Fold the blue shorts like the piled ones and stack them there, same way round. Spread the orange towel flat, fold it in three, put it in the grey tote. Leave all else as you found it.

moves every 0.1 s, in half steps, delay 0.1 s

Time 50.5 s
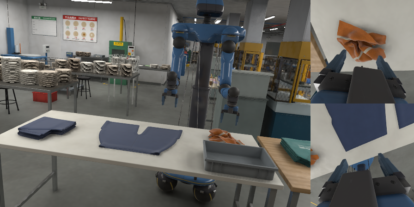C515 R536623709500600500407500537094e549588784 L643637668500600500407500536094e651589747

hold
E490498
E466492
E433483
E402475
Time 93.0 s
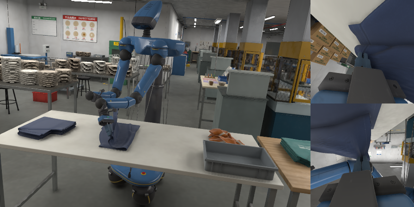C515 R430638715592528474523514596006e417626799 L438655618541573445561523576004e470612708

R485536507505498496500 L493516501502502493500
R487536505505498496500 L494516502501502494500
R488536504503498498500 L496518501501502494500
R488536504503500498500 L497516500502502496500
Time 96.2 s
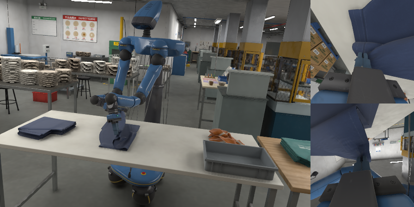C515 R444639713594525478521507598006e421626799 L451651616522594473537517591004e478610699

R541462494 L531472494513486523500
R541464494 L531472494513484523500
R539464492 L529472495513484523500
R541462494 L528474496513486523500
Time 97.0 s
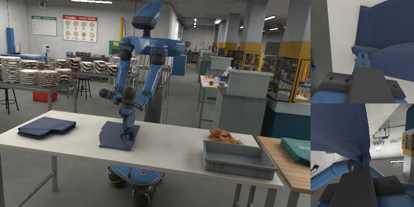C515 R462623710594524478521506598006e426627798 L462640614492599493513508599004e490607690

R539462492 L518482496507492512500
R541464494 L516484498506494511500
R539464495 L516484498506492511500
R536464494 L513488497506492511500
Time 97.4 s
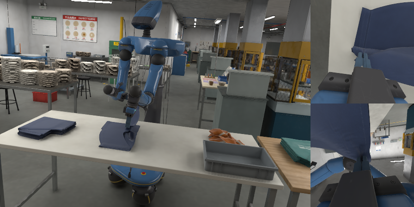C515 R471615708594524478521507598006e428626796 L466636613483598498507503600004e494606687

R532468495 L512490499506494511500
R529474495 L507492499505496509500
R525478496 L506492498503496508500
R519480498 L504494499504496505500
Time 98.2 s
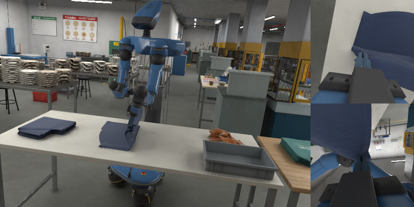C515 R480607707595524478521507598006e430625792 L468634613474597501501499600004e497605686

hold
hold
hold
hold
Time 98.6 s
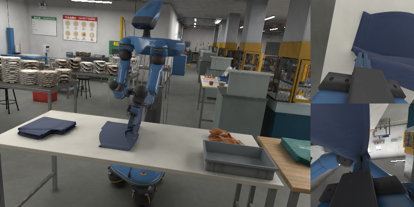C515 R480606706595524478521507598006e431625792 L468634613474597502501499600004e497605685

hold
hold
hold
hold
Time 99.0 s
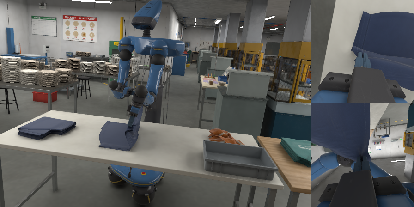C515 R480606707595524478521507598006e431625792 L468634613474597502501499600004e497605685

hold
hold
hold
hold
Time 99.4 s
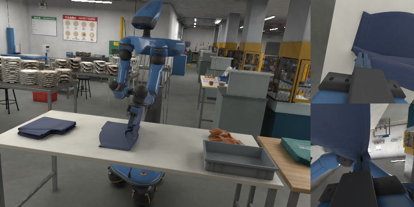C515 R480606707595524478521507598006e431625792 L468634613474597502501499600004e497605685

R501500502500502500500
hold
hold
hold
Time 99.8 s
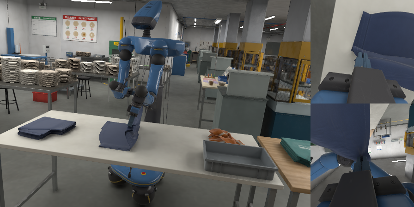C515 R481607707594524477522507597006e431625793 L468634613474597502501499600004e497605685

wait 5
R498500501 L500500500
R498504501 L500500500499500498500
R500508503 L498502501
R500512503 L498504501498502497500
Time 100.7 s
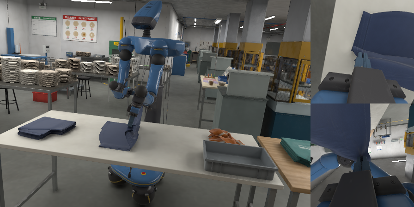C515 R480607707594524477522506597006e431625793 L468634613475597501501499600004e497605686

R498518504 L496506501497504492500
R495522504 L494506502497504492500
R494526505 L491510502495504491500
R491530505 L491512502494506489500
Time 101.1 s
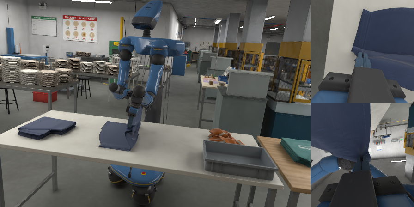C515 R480612707594524477522507597006e431626795 L467636613479598500504501600004e495605686

R487534505 L490516503493508485500
R482536506 L485520504491508482500
R477538506 L482522504488510479500
R472538507 L480522503488512479500
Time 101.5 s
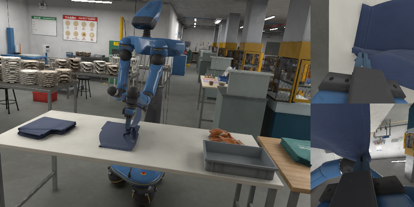C515 R476619708594524477522507597006e430627798 L465640613491599494511506599004e492607689

R471536508 L481522505490512477500
R469536506 L482522504490510477500
R469536506501500502500 L482520504488510479500
R469534506 L480520503488512479500
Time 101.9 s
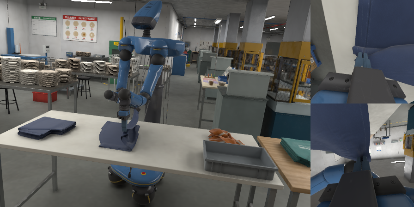C515 R469628710594524477522506597006e429627800 L460645614508599487521512597004e486608692

R468534507500498503500 L480520503488512479500
R468534507 L481520505490510480500
R467532506 L481520505490510480500
R467532506501500502500 L480520503490512480500
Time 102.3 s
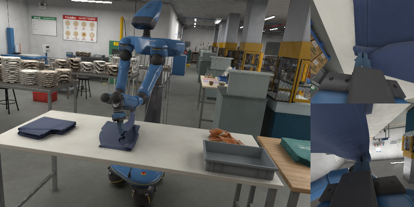C515 R462636711594525478521507598006e427628801 L456650615522595477531515594004e481610697

R465534507501500504500 L481520502490510480500
R466534509501500504500 L482520504490510480500
R465534507502498506500 L481518505491510482500
R465534507502498506500 L480518503491510482500
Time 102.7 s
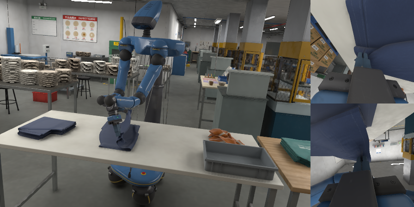C515 R455643713594528479520506598006e425627801 L452654616534589468541517590004e477610700

R465534507501500504500 L480520503491510482500
R465534507501500507500 L481520505491510482500
R465534507501498507500 L481518505492508483500
R465532507502498506500 L481516502493508488500
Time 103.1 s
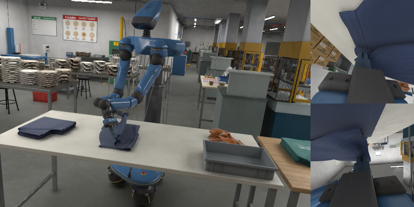C515 R447651714592532479520507598006e423627800 L447659616543581460549516586004e472610702

R465532507502498506500 L481516502494508489500
R467532506501498507500 L482516504494506489500
R469530506501498507500 L482514504494506489500
R472524507502500506500 L487512503495506491500
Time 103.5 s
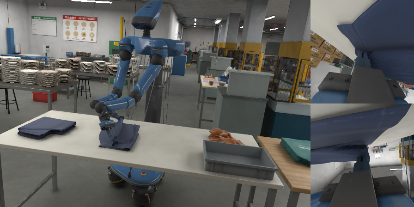C515 R439658715591537481518507598006e420626798 L443663617548575454555516582004e468608703

R477522506 L490508503497504492500
R481518505501498504500 L490506500498502494500
R484514502 L492506499498502497500
R488510501 L496506501498502497500
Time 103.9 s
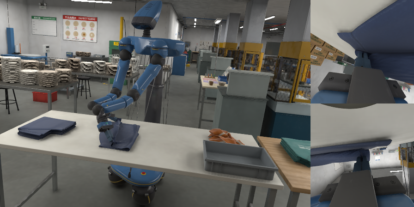C515 R434663716590540482517507598006e418625797 L441665617551571451557514581004e465606703

R492506503501500502500 L497502500
R495504504 L497500500499502498500
hold
hold
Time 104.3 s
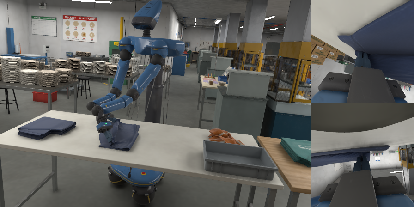C515 R432664716590540482517506598006e417625796 L440665617552569450558514580004e464605702

hold
R501500502500500500522 L500500500500500500524
hold
hold
hold
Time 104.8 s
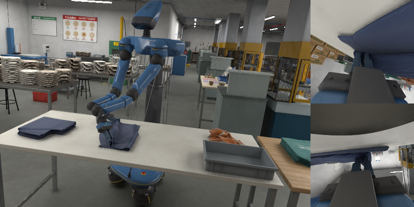C515 R432664716590540482517507598021e417625796 L440665617552569450558515580020e464605702

hold
hold
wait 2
R497498500500500503500 L500498500
R496496501 L497494502501500502500
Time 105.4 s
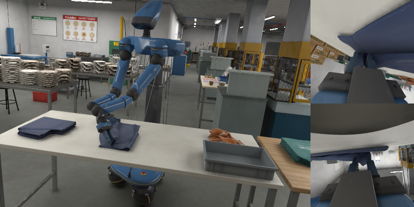C515 R432664717590540482517506598028e417625796 L440665617552569450558515580028e464605703

R491492502498500507505 L494488505502500506505
R484488502495500514500 L489482509501498512500
R477482503495500516510 L486476511501498514510
R471478502494500518500 L481472512502498516500
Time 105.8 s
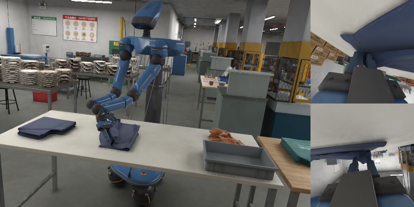C515 R430663717587546481517509598028e417625797 L438663618548572451557517580028e465606704

R470478503492500519515 L480470513504496518515
R470478503492500522500 L480472513504496518500
R470478503492500522505 L481472512502498516505
R470476503493500521500 L481470512504498518500
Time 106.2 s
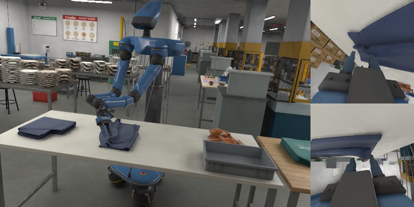C515 R423658717579557478515517597043e417626799 L434657621540579453553522582043e467609706

R470476503493500521505 L480468513502496519505
R468478502493500521500 L480470513501496517500
R471480502493500521504 L480472510502498516504
R476480501494500518500 L482474509504498515500
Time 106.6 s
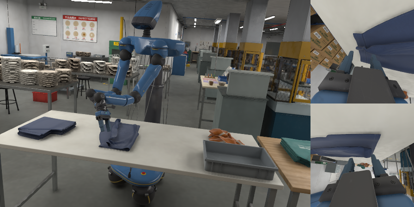C515 R416653718569568474512525596053e417626800 L430650624530584455548528583053e468610707

R481484502495500514500 L486478508501498512500
R487490500497500510500 L492486506501498507500
R493494501 L497494502
L499496498501500502500
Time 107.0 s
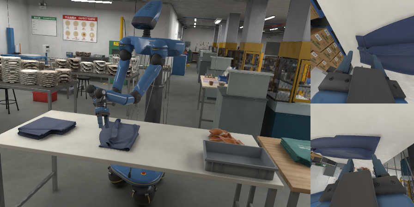C515 R412650718561574472509529595057e417626801 L426646626523587457544530584057e468611707

L500500500
hold
hold
R500498500498500501537 L500498500500498500460
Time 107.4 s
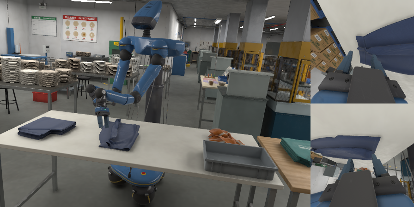C515 R412649718561574472509529595057e417626800 L426646626522588457544530585057e468610707

R502500499 L501498502500498500460
R504500499 L502500503500496503460
R504500499501500502500 L505500503501494504500
R506498498 L505500503502492503500
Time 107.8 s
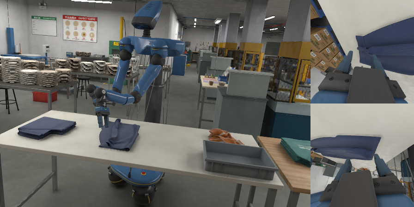C515 R412649718560574471508530595085e417626801 L427646626522588458541531586057e468611707

R506498495501500502500 L507500505502492503500
R508498494502500503500 L508500507504490505500
R509498495502500503500 L509500508503486508460
R509498495502502503500 L509500508503484508471
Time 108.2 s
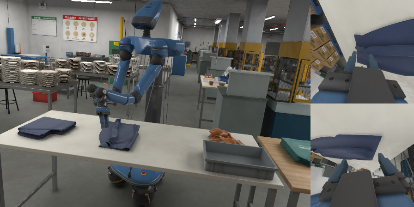C515 R413649717559576472508529595094e418626800 L428646627522589461535530589029e469611707

R511498494502502503500 L510500510503482508500
R515498493502500503500 L513500510505480509500
R515498493502500506500 L514502512507478509500
R514498492502502506500 L514502512506478511500
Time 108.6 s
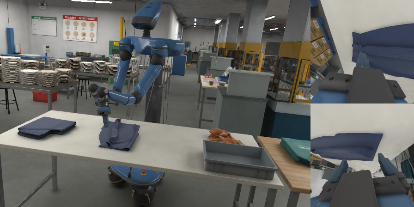C515 R416649716557578473508527596094e419626799 L430646629521592466521529593000e470611706

R515498490504502505500 L514502512506476511500
R518500491505502506500 L514502515507472512500
R521500491505502506500 L514502515507470512500
R520498490505502506500 L517502515508470514500
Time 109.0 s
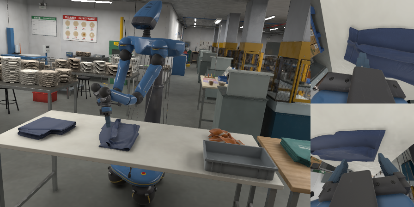C515 R419649714553581475508525596094e420626798 L433646632519595475500526597000e472612706

R520498490503502508500 L517502515508470514500
R518500491503502508500 L515504513508468514500
R518500491505502506500 L514504512508468514500
R520498490505502506500 L514504512508468514500
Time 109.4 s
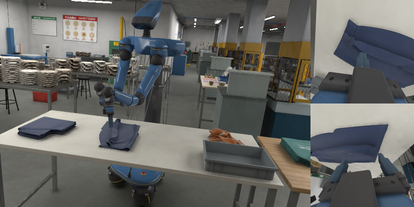C515 R424649712548584477508522597094e422625796 L437647635513598484475518595000e475613705

R520498490505500506500 L513504513507468515500
R520500490505500506500 L513502510507470515500
R518500491503502508500 L512502509510470515500
R519500492503502508500 L512504509510468515500
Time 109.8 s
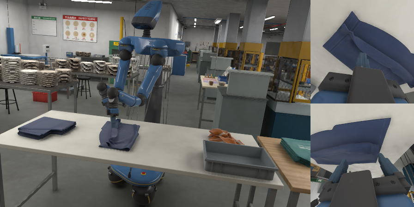C515 R428649709544588480508519598094e424625793 L440648637505600492451509587000e479615705

R519500492505502506500 L512504509508468514500
R517500492505502506500 L511504507508468514500
R517500492503502508500 L509502505507468515500
R517500492503502508500 L510504503507470515500
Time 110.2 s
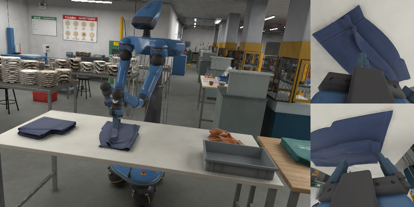C515 R432649707539590482509516598094e425624791 L442649639495600499431497572000e483616705

R519500492505502506500 L510504503508470514500
R519500492505502506500 L508504501508468514500
R518500491505502506500 L508504501508470514500
R517500492505502509500 L508504501507474512500
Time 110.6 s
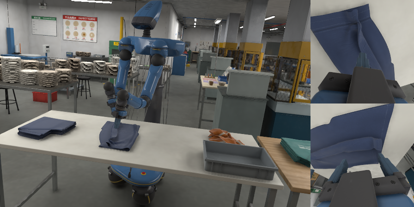C515 R436649705533593485509513599094e428623788 L444650640483599502416485553000e487618706

R518502494505502509500 L509506498505480509500
R521506494505502506500 L510508497503482508500
R521508491505502506500 L510510500503482508500
R521512491503502508500 L510512500505484509500
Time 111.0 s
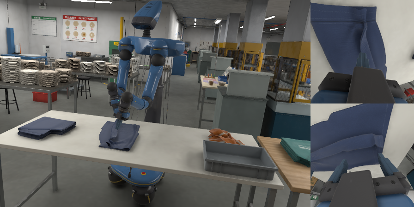C515 R440650704527595488510510599094e430622786 L446651639475597503410476537000e491619707

R521512491505502509500 L512512499505484509500
R522514493506502508500 L509512498503482508500
R519516492505502506500 L509514498503482508500
R518518494505502506500 L509516498503484508500
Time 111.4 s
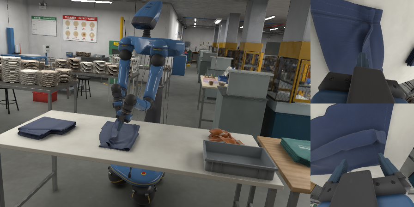C515 R445653702521597491511506599094e433620783 L448654639469595502408469523000e494621710

R516516495505502509500 L509516498503482508500
R515516496505502509500 L507516499506482508500
R512516496505502506500 L504516499505482509500
R508516497505502506500 L502514499503482508500
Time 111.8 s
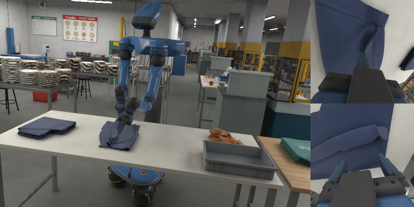C515 R449657700515599495513503599094e436619781 L450658639463593501408463510000e496623712

R504516499503502508500 L502512499503484508500
R503516500502502506500 L502514499502490506500
R501516502502500503500 L500514500502494503500
R500514500 L500512500
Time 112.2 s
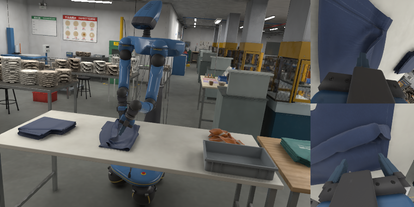C515 R450660700510599498514501599094e437618779 L451661638458591498409458498000e498624714

R500514500 L500512500
R500514500 L498512501
R500512500 L498510501
R500510500 L500510500
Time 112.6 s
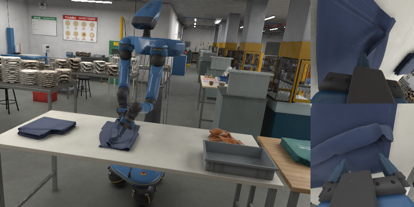C515 R450664700510600498514500599094e437618779 L450664638458591499410457497000e498624715

R498512501 L500508500
R498512501 L501508502
R500508500 L501508502
R500506500 L500506500
